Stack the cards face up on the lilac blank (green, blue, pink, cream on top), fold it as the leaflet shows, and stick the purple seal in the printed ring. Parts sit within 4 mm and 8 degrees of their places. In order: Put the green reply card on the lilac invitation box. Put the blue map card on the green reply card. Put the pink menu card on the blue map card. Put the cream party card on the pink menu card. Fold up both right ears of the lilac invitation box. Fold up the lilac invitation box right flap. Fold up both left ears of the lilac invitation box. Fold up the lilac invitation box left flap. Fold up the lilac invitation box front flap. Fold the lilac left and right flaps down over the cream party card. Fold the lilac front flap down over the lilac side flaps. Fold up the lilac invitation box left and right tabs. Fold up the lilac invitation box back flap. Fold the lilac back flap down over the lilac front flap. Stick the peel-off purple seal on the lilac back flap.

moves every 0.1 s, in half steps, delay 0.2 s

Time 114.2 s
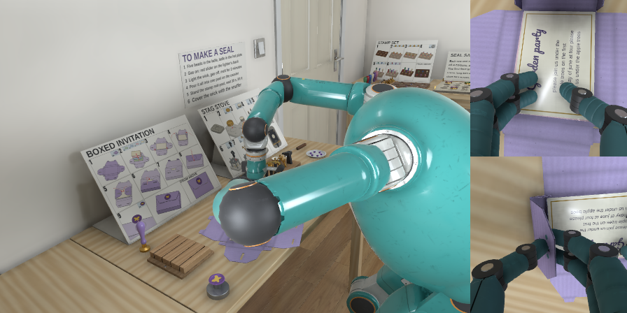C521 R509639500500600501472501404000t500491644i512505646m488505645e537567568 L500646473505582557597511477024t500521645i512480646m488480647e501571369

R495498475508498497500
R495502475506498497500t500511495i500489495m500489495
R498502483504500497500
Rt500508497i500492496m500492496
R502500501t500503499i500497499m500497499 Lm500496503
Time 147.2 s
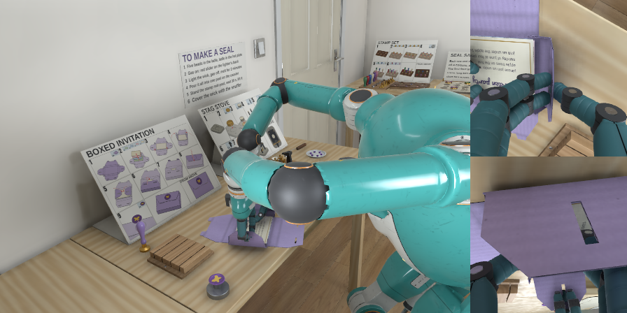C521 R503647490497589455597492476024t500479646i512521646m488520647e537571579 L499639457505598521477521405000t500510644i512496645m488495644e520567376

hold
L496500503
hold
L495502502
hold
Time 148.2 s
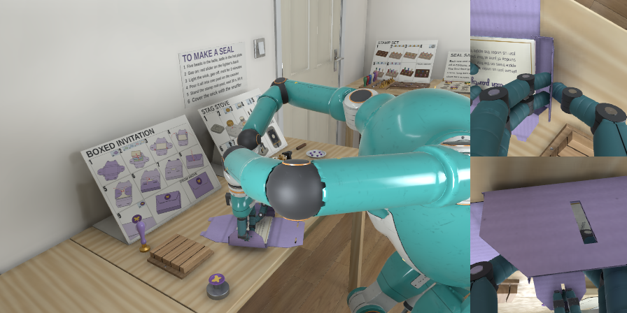C521 R503647490497589455597492476024t500479646i512520646m488520647e537571579 L499639459504599516477517404000t500510644i512496645m488496645e519567378

L499510515488500505500
Lm500508497
Ri500507504 L497498505496500500500i500512494
L499492511493500501500e499484522
L499490515492500503500
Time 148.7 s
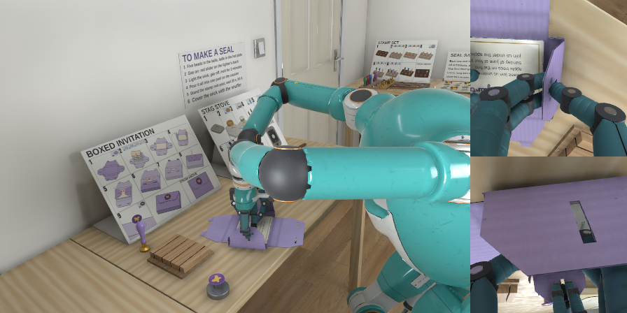C521 R503647490497589455597492476024t500479646i512520647m488520647e537571579 L500641463501600505477505403000t500509644i512495646m488495645e517565389

L500490518492500503500
L500492521490500502500
Ri500507503 L501494523490500502500
L500498525492500503500
L501500523493500501500
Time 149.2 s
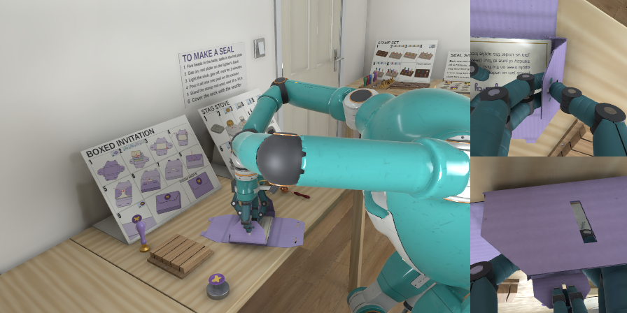C521 R503647490497589455597492476024t500479646i512520647m488520647e537571579 L501638466499600496477496403000t500509644i512495646m488495646e516562397

L499502515
Lt500492496i500509495m500507496
L495500497500500500500t500497499i500503499m500502499
L493496492t500501500i500499500m500499500
L491488486t500502500i500498500m500498500
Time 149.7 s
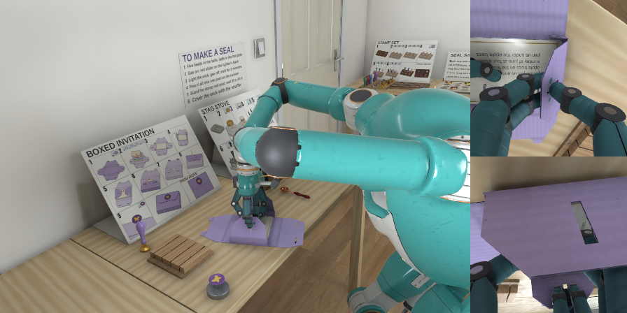C521 R503647490496589455597492476024t500479646i512520646m488520647e537571579 L502638470498600492477491403000t500509644i512495646m488495646e516561404

L491482482t500503500i500497500m500497500
L493474478t500504500i500496500m500496500
Ri500506504 L494468477500500500500t500513500i500485500m500486500
L499468486502494501500t500513501m500486501e505476482
L505474496502488501500t500508501i500489500e506476492
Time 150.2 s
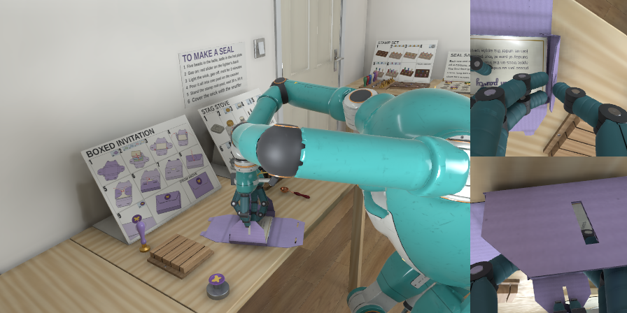C521 R502647490497589455597492476024t500479646i512521646m488520647e537571579 L500632465498600492477491403007t500514644i512491646m488490646e517559399

L512486502505478503500t500502501
L519498503507470504500
L520498504509466505500
L522502505509464505500m500499500
L524502506509464505500
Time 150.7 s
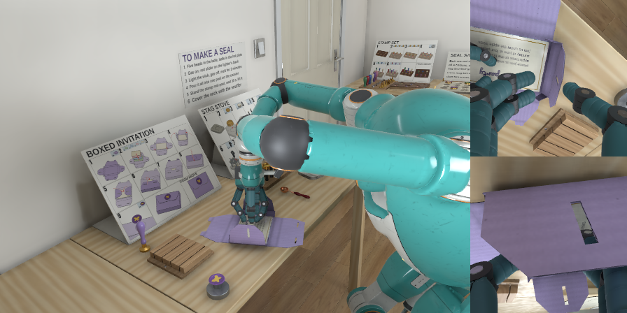C521 R503647490497589455597492476024t500479646i512520646m488520647e537571579 L504628464496600496496495400030t500524645i512478646m488478647e518554395

L525502504509464505500
L523500503509462505500e506484489
L523502503509462505500e506484494
Ri500506505 L525502504509464505500e505486496
L525502504511464506500
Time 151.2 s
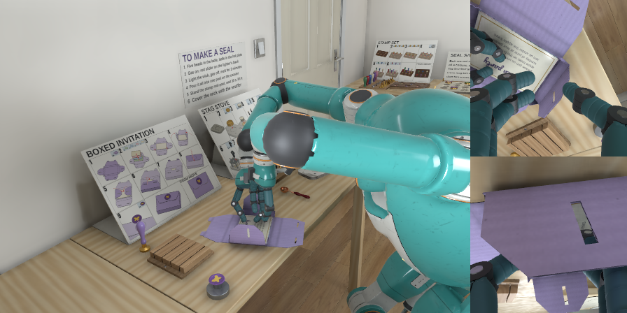C521 R503647490497589455597492476024t500479646i512520646m488520647e537571579 L511628466491600502534506406030t500524645i512477646m488477647e520550392

L522502505511462506500
L523502503509462505500
Ri500507504 L522500505509462505500
L524502506509462505500
L524502506509464505500
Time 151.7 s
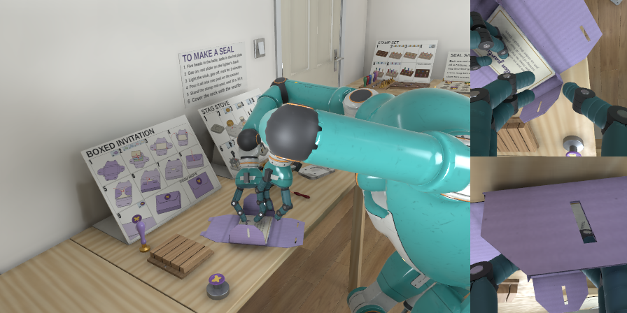C521 R503647490497589455597492476024t500479646i512520647m488520647e537571579 L518628467484599506561515422030t500524645i512477646m488477647e520548391

L523502503509464505500e503486511
Ri500507503 L523502503511464506500
L524500506511462506500
L524500506509462505500
L522504505509464505500
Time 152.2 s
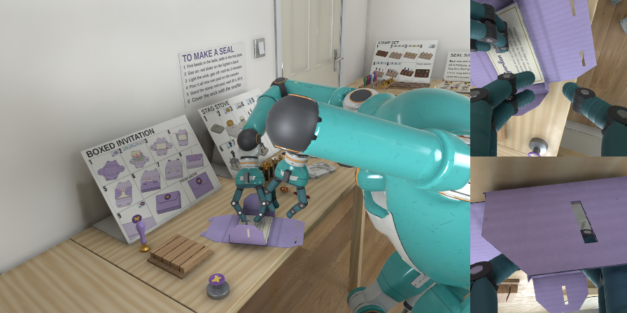C521 R503647490497589455597492476024t500479646i512520647m488520647e537571579 L525628468476597508582525449030t500524645i512477646m488477647e521545394

L520524504508468502500
L516544504508474502500e493520530
L510564503504486502500
L502570501
L497560501500498500500
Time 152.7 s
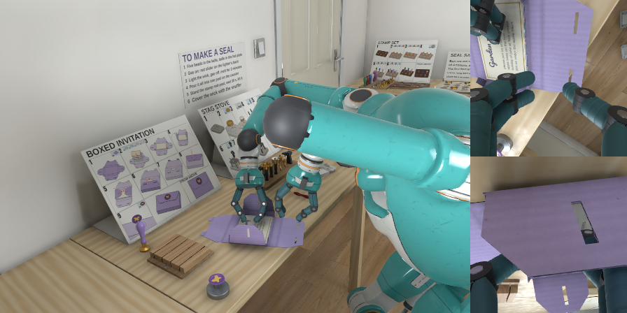C521 R502647490497589455597492476024t500479646i512521646m488520647e537571579 L530634469470595508592531477030t500524645i512477646m488477647e520547401

L497544501
Ri500506504 L498528499
L498518499
L497508501
hold
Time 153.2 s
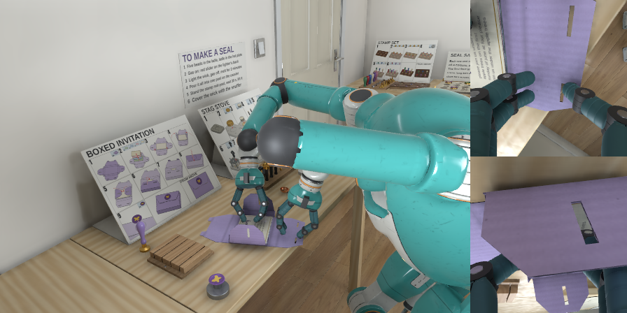C521 R503647490497589455597492476024t500479646i512521646m488520647e537571579 L531646469470595507593531478029t500524645i512477646m488477647e517557405

Lt500502501
hold
L497504501
L503500499t500503501
L511496497
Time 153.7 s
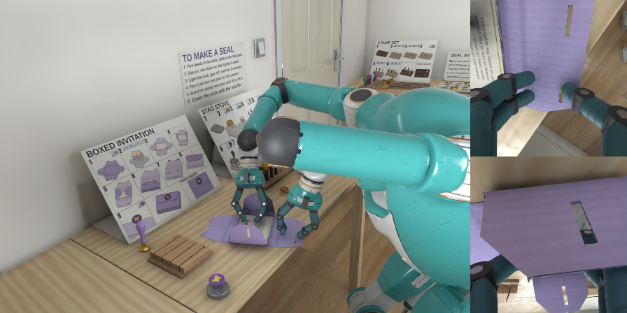C521 R503647490497589455597492476024t500479646i512520646m488520647e537571579 L531647469470595507593531478028t500523645i512477646m488477647e517557405

L515496497
L513500498e502496510
L507504499t500499500e501496507
L502508501
hold
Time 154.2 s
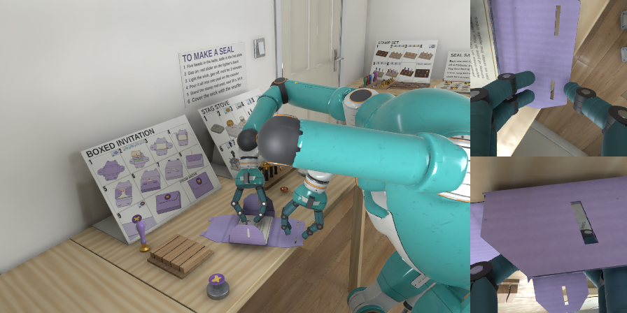C521 R503647490497589455597492476024t500479646i512520646m488520647e537571579 L534646468470595507592531478031t500525646i512477646m488477647e517557406

L496502500
Ri500506505 L490500502
L487502502
L487502502
Ri500507504 L486502504
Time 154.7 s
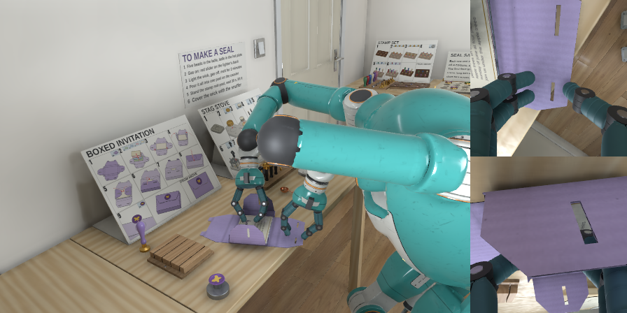C521 R503647490497589455597492476024t500479646i512520647m488520647e537571579 L533647468470595507592531478030t500524646i512477646m488477647e517557406

L489502503
L490500502t500498499
L493496501
L495490502t500496499
L493480501t500495499
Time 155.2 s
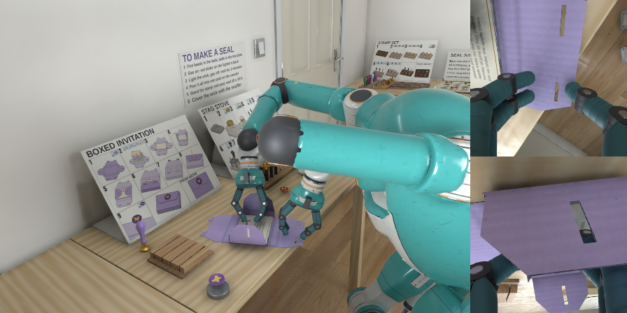C521 R503647490497589455597492476024t500479646i512520647m488520647e537571579 L532646468471595507593530478033t500527646i512477646m488477647e517557406

Ri500507503 L490474502t500495499
L486470504t500494499
L481466506
L477466506t500493499
Ri500507504 L471468507t500492498e507476488
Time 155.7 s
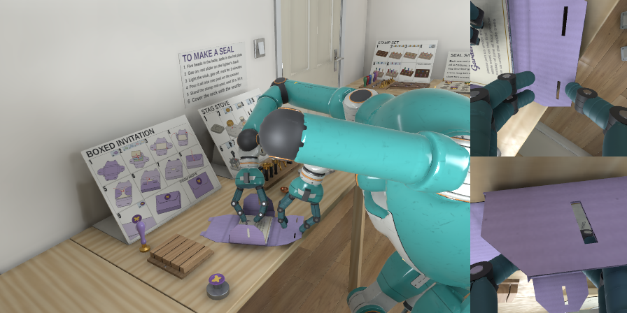C521 R503647490496589455597492476024t500479646i512520646m488520647e537571579 L531640469470595507593530478033t500527646i512477646m488477647e518553404

L467472507e507478490
L471480507t500496499i500503500m500505500e505484491
L500492500t500499500i500510500e503492499
L531502492t500501500i500506500m500505500e503492508
L549524488i500505500m500505500
